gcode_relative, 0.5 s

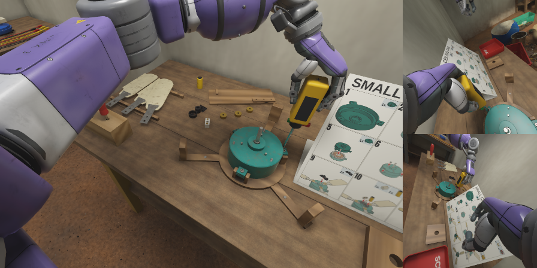R 463 -331 321, 0 0 -100, 61 79 0, 16, tips 17 25 106, 17 69 108, 6 44 74, -10 40 66. L 579 28 226, -8 -1 -100, -16 99 0, 36, tips 16 -20 124, 21 -71 126, 4 -71 125, -12 -66 122. Base. Head 32 47. Camera 161 43 490, 58 36 -73, 53 -85 0

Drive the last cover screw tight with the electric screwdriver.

T1 G91 G1 X0.0 Y0.0 Z0.0 A0.0 B0.0 C0.0 S16.1
T2 G91 G1 X0.9 Y0.0 Z0.2 A0.1 B-0.1 C48.0 S21.2
T2 M100 (ring) 0.1 1.1 0.0
